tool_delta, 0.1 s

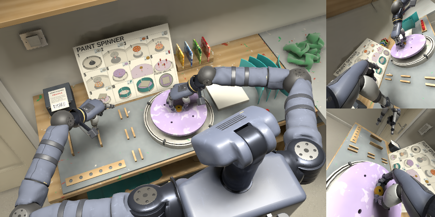R 31 1100 782, 0 100 0, -99 0 10, 21, tips 14 27 124, 24 62 126, 7 64 126, -10 43 56, -22 42 51. L -255 1019 680, 13 97 21, -52 25 -82, 72, tips 15 13 123, 16 -105 124, 6 -43 74, -10 -40 67, -21 -39 60. Base. Camera 1199, -2 82 58, 100 3 0

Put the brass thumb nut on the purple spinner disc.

R499501501500500540485t502517496i499490497m499492497r500499500l500500500 L500500500500500500501t500500500i500500500m500500500r500500500l501501501 B500500500
